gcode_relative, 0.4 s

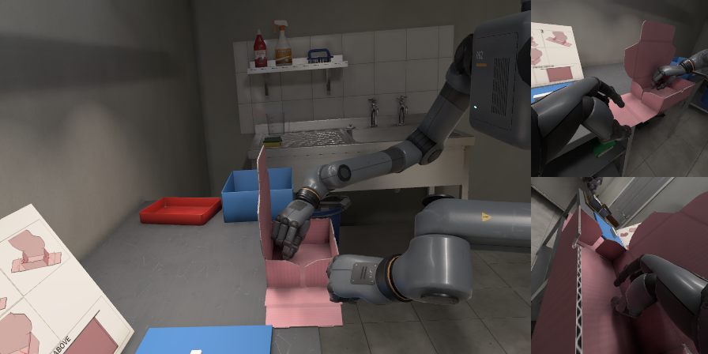R 563 -34 24, 30 24 -92, 41 84 35, 9, tips 16 31 122, 25 69 125, 6 44 75, -13 40 66. L 427 260 95, -1 -68 -73, -97 20 -17, 22, tips 17 -20 123, 26 -73 125, 6 -44 75, -13 -41 66. Base. Camera 474 932 469, 13 -96 -25, -99 -11 -7

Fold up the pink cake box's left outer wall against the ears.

T1 G91 G1 X0.0 Y0.0 Z0.0 A0.0 B0.0 C0.0 S24.6
T1 M100 (thumb) 0.3 -5.5 0.4
T2 G91 G1 X-12.8 Y16.1 Z-55.2 A-10.8 B6.6 C8.4 S22.0
